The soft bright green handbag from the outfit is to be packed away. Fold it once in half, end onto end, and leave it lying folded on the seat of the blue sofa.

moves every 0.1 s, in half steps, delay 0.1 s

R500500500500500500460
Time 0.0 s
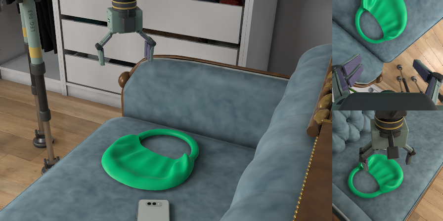C529 R474614525500600500406500465120e388560498

R502508484500494500460
R504522460500484500460
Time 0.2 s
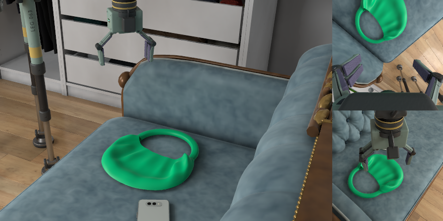C529 R474614524500600500406500465119e388560498

R506540431500474500460
R508556407500464500460
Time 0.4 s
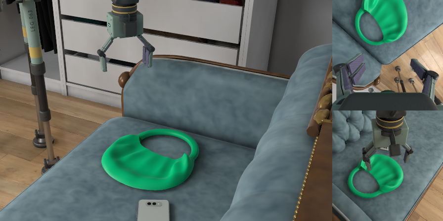C529 R475618517500600500410500456103e387563497

R510564397500460500467
R508572396500462500500
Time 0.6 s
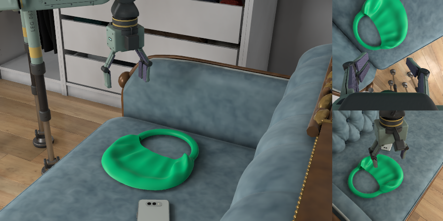C529 R476625506500600501418500443085e387568495

R508578401499464499500
R508588407499466499500
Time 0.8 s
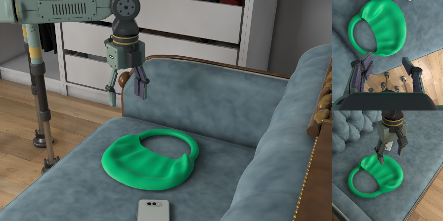C529 R477633496499600501426500433070e387573495

R508596415499468499500
R509602422499470499500
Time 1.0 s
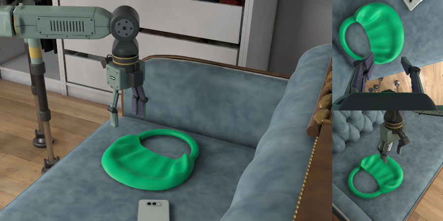C529 R478640489500600501432500427070e387576495

R507600432499472499500
R506592445497478500500
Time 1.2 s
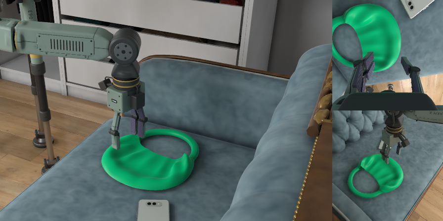C529 R478651481500600501440501420070e389582495

R505576456497484500500
R504564466499488499500
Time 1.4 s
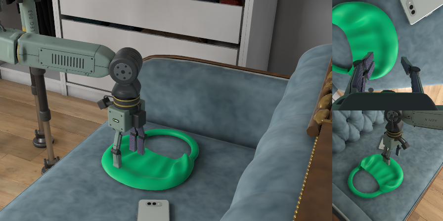C529 R478660475499600501446500416070e391587495

R503540480497492497500
R502518490
